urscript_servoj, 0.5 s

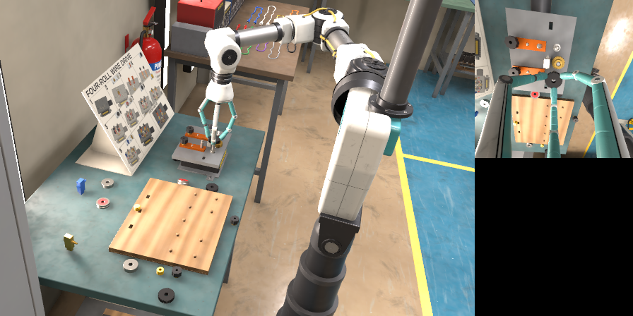R joints 96 73 -104 113 -92 82 58, 418 -314 124, 0 0 -100, -95 31 0, 31, tips 0 -22 199, 19 11 199, -18 11 199. Torso joints 425. Camera 85 879 918, 17 -80 -57, -95 -29 12
servoj([1.6761, 1.2701, -1.8075, 1.9685, -1.6085, 1.4243, 1.0140])
rq_move(210)
set_thumb([0.000, -0.022, 0.199])
set_index([0.019, 0.011, 0.199])
set_middle([-0.018, 0.011, 0.199])
set_torso([0.425])

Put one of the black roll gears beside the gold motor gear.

servoj([1.6531, 1.2674, -1.8150, 1.9650, -1.6261, 1.3989, 1.0158])
rq_move(232)
set_thumb([0.000, -0.010, 0.195])
set_index([0.001, 0.001, 0.192])
set_middle([-0.001, 0.000, 0.192])
